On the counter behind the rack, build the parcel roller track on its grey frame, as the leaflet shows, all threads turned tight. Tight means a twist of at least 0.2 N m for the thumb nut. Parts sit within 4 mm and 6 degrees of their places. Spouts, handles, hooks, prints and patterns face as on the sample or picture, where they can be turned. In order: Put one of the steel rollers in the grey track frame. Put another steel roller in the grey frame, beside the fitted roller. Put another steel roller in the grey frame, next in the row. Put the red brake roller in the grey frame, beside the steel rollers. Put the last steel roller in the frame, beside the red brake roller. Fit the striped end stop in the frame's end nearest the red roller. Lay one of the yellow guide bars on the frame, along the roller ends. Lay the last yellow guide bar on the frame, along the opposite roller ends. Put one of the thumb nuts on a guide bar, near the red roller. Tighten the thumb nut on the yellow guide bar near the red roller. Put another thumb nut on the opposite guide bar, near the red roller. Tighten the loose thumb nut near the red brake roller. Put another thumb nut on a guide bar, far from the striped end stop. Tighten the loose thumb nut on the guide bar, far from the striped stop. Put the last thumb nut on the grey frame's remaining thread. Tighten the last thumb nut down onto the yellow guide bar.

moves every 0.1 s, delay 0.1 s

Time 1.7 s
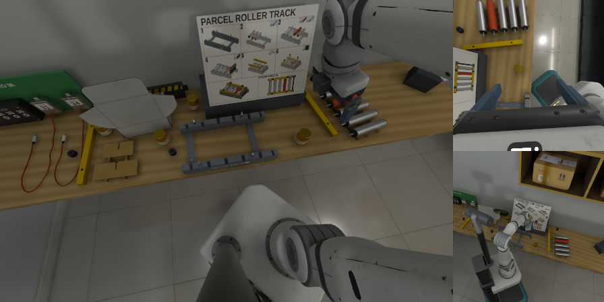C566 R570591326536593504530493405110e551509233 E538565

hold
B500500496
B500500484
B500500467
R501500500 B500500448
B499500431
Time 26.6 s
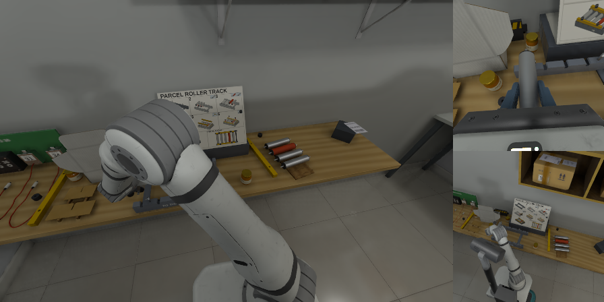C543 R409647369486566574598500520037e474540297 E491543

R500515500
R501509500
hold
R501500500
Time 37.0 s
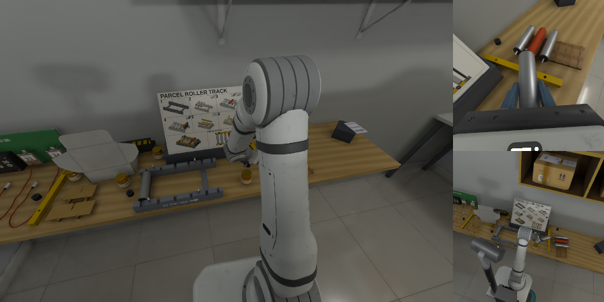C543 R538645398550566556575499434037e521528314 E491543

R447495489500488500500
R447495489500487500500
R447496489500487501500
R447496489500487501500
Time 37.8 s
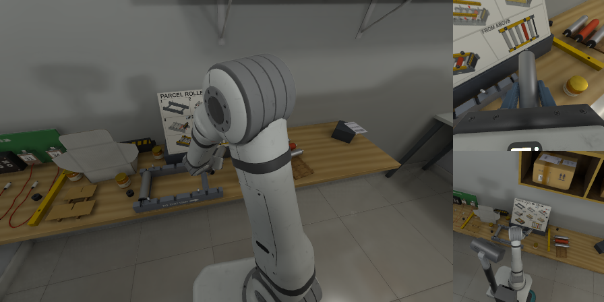C543 R491641388525566571594499467037e507526302 E491543

R446498488500487501500
R446498487500487500500
R447499487500487500500
R447501486500487501500
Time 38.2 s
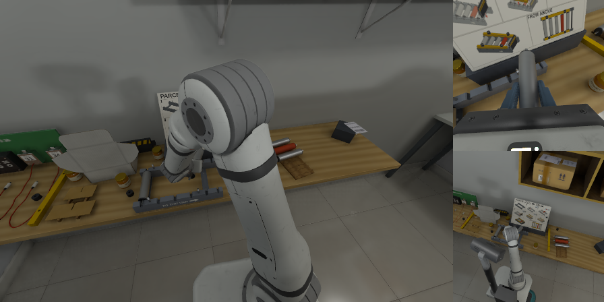C543 R464640382510566575599499487037e500527299 E491543

R447501486500487501500
R446501486500487500500
R446502486500487500500
R449505486500487500500
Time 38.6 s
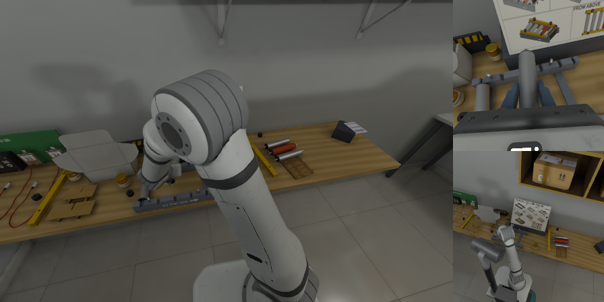C543 R440641376495566575600500507037e492529297 E491543

R459516489500489500500
R471526493500492500500
R485527497
R496522499500499501500
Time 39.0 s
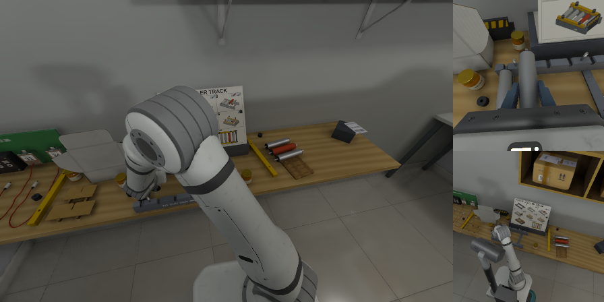C543 R424649372485566574598499521037e483535298 E491543

R501514499
R501508500
hold
hold
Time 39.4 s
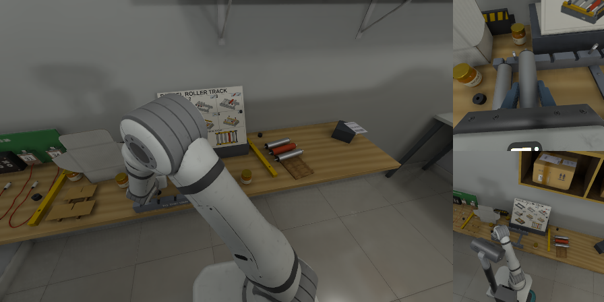C543 R424655372484566573598500521037e478538301 E491543

hold
hold
R500506500
R501513500
R500515500501501500500
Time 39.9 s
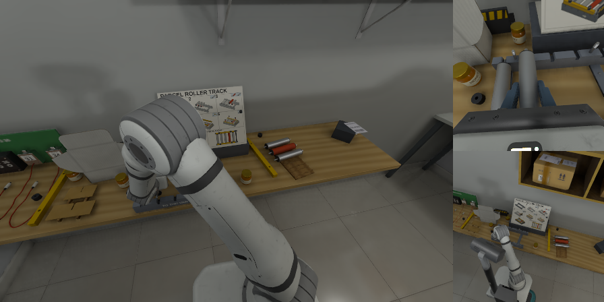C543 R424657372484566574598500521037e477539301 E491543

R500514500
R500512499500500500500
R501510500
R501508500
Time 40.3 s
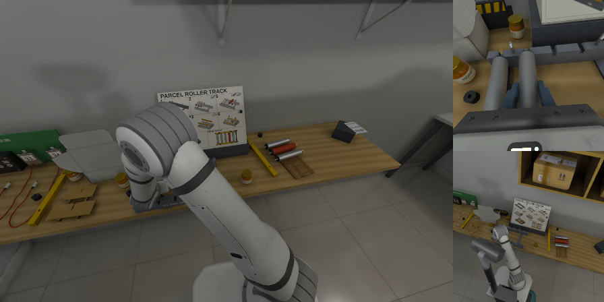C543 R424663372485566574598500521037e474543303 E491543

R500505500
hold
R500501500
hold
hold
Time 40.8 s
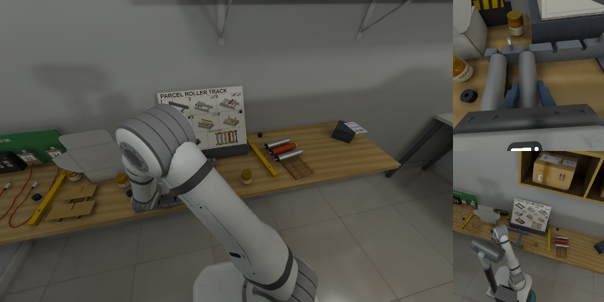C543 R424664372485566574598500520037e473544304 E491543

R500501500501500500510
R500501500501500500507
hold
hold
hold
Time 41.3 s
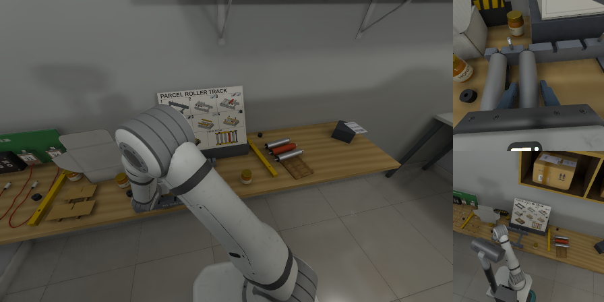C543 R424665372485566574598500521044e472544304 E491543

hold
hold
hold
hold
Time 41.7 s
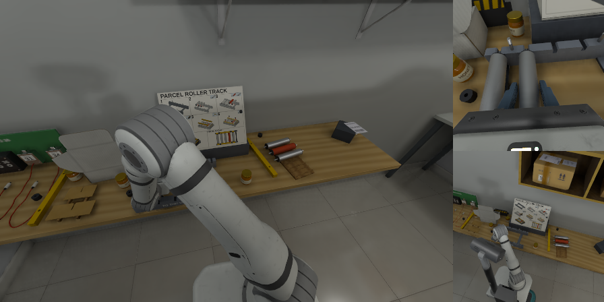C543 R424665372485565574598500521044e472545304 E491543

hold
R500493500
R501484500
R503473501500501500500
R509466503500503500500
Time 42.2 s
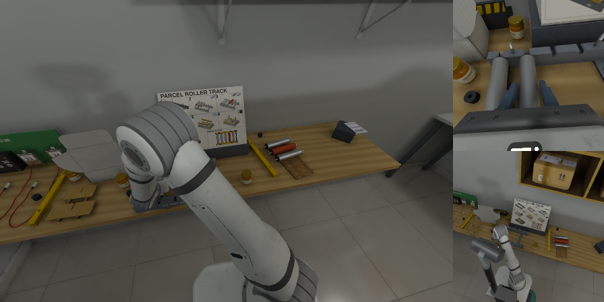C543 R424660372485565574598500520044e474543303 E491543

R525469509501507500500
R542478514502512500500
R550487518503514500500
R552491518503515500500
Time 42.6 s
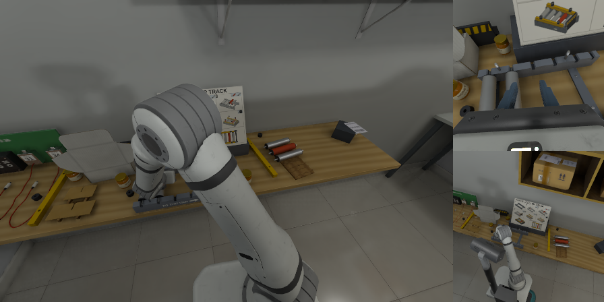C543 R435649376492564576599500510044e484535300 E491543

R553493518502516500500
R553493518502515499500
R553495518502515499500
R553496517502515499500
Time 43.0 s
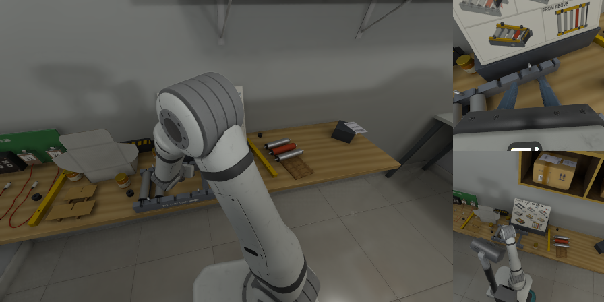C543 R461645384512561578599499485044e491532303 E491543

R553497516502515499500
R553498516501515499500
R553500516501515500500
R553501516501515500500
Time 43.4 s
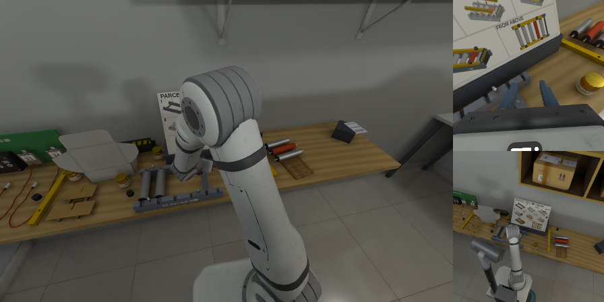C543 R484644392530560574593499463044e498531307 E491543

R553502515501515499500
R552504515501515499500
R552506514501515499500
R552506514500515499500
